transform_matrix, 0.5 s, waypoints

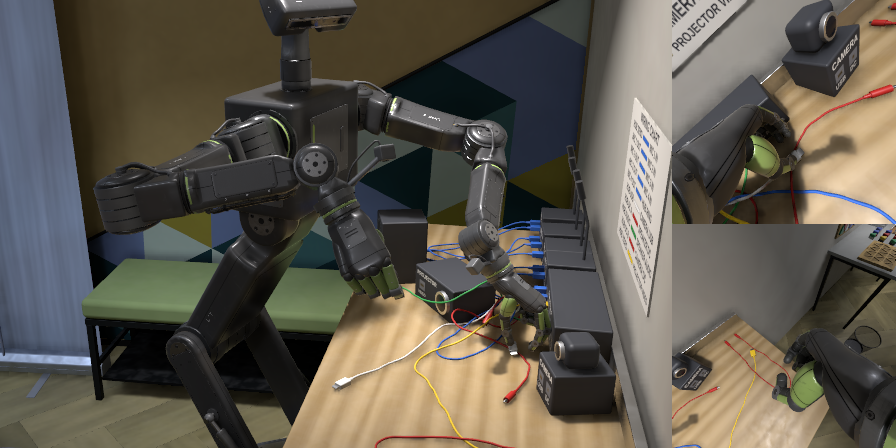R 424 -393 289, 28 47 -84, 60 -77 -22, 8, tips 18 31 106, 18 64 108, 6 44 74, -10 40 66, -21 39 60. L 531 1 29, 2 -10 -99, -100 -7 -2, 28, tips 15 -25 124, 24 -69 126, 6 -68 125, -10 -40 65, -21 -39 59. Base. Camera 846 -1393 794, -44 83 -35, 89 46 0
right matrix: 0.749 0.599 0.284 0.424 0.438 -0.769 0.465 -0.393 0.497 -0.224 -0.838 0.289; gripper: 0.008; thumb: 0.018 0.031 0.106; index: 0.018 0.064 0.108; middle: 0.006 0.044 0.074; ring: -0.010 0.040 0.066; little: -0.021 0.039 0.060
left matrix: 0.066 -0.998 0.023 0.531 -0.992 -0.068 -0.105 0.001 0.106 -0.016 -0.994 0.029; gripper: 0.028; thumb: 0.015 -0.025 0.124; index: 0.024 -0.069 0.126; middle: 0.006 -0.068 0.125; ring: -0.010 -0.040 0.065; little: -0.021 -0.039 0.059
base: 0.000 0.000 0.000

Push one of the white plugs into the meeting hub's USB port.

right matrix: 0.749 0.599 0.284 0.424 0.439 -0.769 0.465 -0.392 0.497 -0.223 -0.839 0.289; index: 0.018 0.063 0.108; little: -0.021 0.039 0.059
left matrix: 0.067 -0.997 0.025 0.515 -0.992 -0.069 -0.105 0.012 0.106 -0.017 -0.994 0.042; gripper: 0.030; thumb: 0.015 -0.024 0.124; middle: 0.006 -0.070 0.126; little: -0.021 -0.038 0.059
